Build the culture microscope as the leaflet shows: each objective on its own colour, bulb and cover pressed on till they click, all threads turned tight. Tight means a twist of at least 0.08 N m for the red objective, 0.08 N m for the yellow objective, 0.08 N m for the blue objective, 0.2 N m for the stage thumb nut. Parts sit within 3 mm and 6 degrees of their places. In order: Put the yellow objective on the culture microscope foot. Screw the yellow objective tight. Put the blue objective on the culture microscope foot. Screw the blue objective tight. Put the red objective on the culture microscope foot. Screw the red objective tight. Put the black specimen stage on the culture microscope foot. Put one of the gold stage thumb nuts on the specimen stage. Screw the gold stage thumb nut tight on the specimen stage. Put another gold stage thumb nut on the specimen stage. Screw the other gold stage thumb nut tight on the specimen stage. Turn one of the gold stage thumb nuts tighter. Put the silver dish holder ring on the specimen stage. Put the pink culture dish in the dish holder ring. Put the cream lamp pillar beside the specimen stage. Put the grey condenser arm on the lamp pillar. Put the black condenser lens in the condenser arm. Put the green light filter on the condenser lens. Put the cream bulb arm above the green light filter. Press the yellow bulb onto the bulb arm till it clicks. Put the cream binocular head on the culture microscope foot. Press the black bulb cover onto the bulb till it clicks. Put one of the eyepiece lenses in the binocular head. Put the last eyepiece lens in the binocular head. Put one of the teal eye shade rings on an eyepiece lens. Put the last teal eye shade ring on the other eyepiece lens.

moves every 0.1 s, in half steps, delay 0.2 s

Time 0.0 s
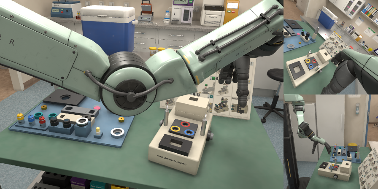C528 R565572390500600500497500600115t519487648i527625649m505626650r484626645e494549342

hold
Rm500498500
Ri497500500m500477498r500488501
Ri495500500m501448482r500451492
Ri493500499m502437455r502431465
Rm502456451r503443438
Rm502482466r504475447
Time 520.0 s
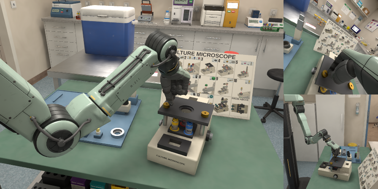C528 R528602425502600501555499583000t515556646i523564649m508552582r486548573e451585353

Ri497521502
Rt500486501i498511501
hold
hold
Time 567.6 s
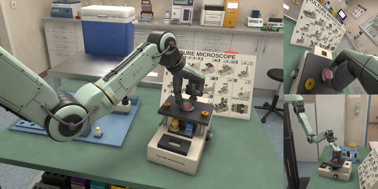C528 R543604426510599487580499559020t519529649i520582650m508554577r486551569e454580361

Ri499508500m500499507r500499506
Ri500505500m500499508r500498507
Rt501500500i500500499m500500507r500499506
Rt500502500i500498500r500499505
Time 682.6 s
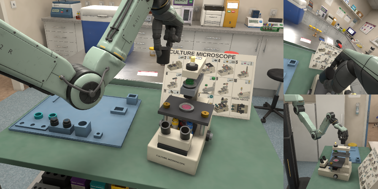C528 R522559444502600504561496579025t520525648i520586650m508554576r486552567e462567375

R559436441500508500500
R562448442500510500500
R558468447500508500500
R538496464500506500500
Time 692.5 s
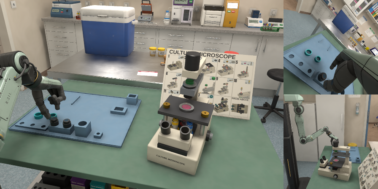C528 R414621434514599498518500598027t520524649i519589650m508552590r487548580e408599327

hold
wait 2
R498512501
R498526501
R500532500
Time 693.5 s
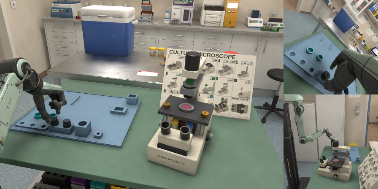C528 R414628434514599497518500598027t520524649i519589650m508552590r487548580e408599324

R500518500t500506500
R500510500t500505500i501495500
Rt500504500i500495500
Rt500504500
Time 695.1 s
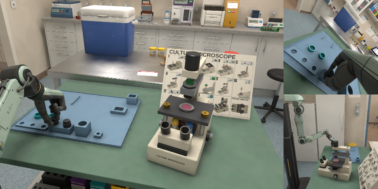C528 R414631434514599498518500598013t520534648i521579650m508552582r487549573e408599323

R532440488503506501500m500501497r500501497
R559440475505512502500
R581452464507516501500
R591464458509518500500m500501499r500501499
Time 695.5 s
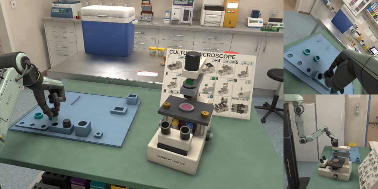C528 R417620433513599499521499598013t520534648i520579650m508553577r487550569e408599325

R595474457509520500500
R595478457509520500500
R596478458511522499500
R596478458511522499500
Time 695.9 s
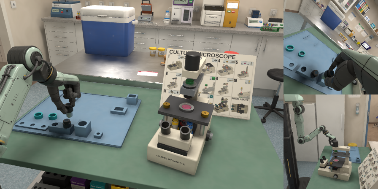C528 R436611424512599504533492594014t520534648i520579650m508554576r486551568e408599320

R597478457511520499500
R596478456510520497500
R595478457510520497500
R595478457510520497500
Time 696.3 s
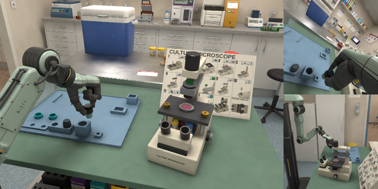C528 R457606415512599510547485587014t520534648i520579650m508554576r486551568e405599317

R597478457510520497500
R597478457510520497500
R596478458510522497500
R596478458509522495500
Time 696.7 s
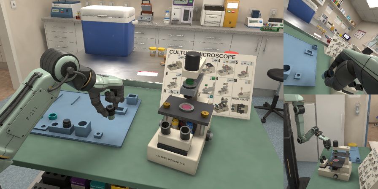C528 R478601406515598516559478577014t520534648i520579650m508554576r486551568e405599320

R596478458509520495500
R596478458510520497500
R590480461510520497500
R580484467507518496500
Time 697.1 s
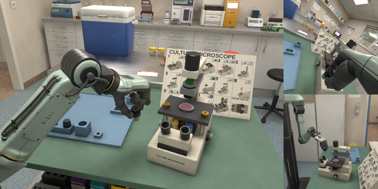C528 R499596397520596521570471566014t520534648i520579650m508554576r486551568e411599324

R557498479505512497500
R533510494504508498500
R513510500
hold
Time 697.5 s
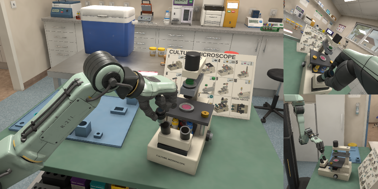C528 R517593390523594524577467555014t520534648i520579650m508554576r486551568e418599327

hold
hold
hold
hold
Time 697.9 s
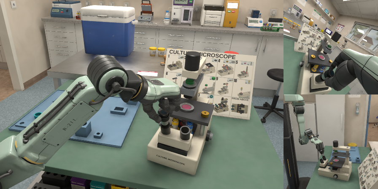C528 R518594390524594524578466553014t520534648i520579650m508554576r486551568e418599327

hold
R500502500
R503504501
R503508501501500497500
R504510503
R502510504
R499508503
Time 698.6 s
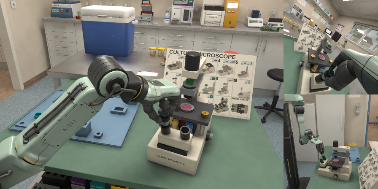C528 R519595390525594524577465553014t520534648i520579650m508554576r486551568e418599327

R499508503
R502510504t502513497
R502510504
R502508504
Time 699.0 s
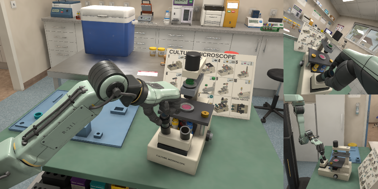C528 R519597391526594525577465553014t520534648i520579650m508554576r486551568e417599327

R502508504
R502508504
R502508504
R502508504
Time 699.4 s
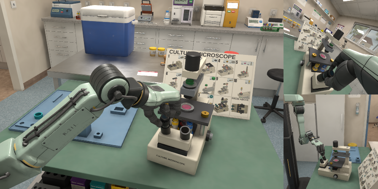C528 R520599391525594524577465553014t520533649i520579650m508554576r486551568e416599327

R502510504
R502510504
hold
R498502501
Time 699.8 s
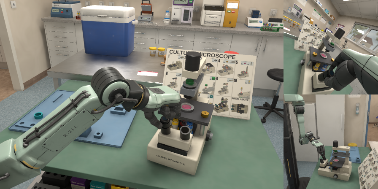C528 R520602392525594524577465553014t520533649i520579650m508554576r486551568e416599326

hold
R500500500
hold
Rt501506499i501494499
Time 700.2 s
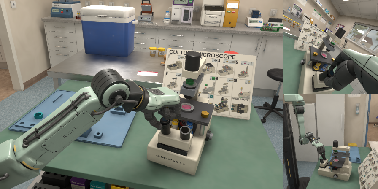C528 R520602392526594525577465553015t520533649i520580650m508554576r486551568e416599326

Rt500499500i500499500
Ri500501500
hold
Rt500500499i500501500
Rt500499500i500501500
Rt500495500i499505500m500500501r500500501
Rt500495500m500499506r500498505
Rm500498509r500499506
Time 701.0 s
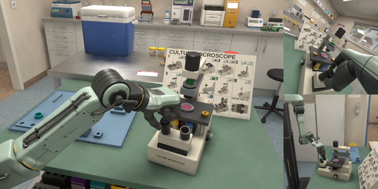C528 R520602392526594525577465553018t520531648i520581650m508554576r486551568e416599326

Rt500499500m500498509r500499506
R498490496r500499506
R495472491r500499505
R480460492498496501500t500497500i500502499m500500503r500499504
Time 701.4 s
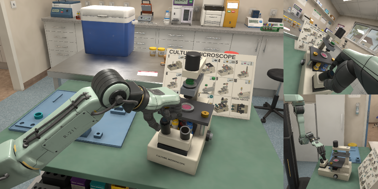C528 R520602392526594525577465553024t520526648i519586650m508552585r486550574e416599326

R455458501495492503500
R431472519492486502500i500502500m499501502
R414492534490480503500
R406508545488476504500
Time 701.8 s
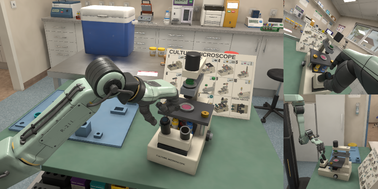C528 R515595391524594524576466556026t520525648i519588650m508552589r487549579e416599327

R404516549487476505500
R403520547486476503500
R403522547488476502500
R403524547488476504500
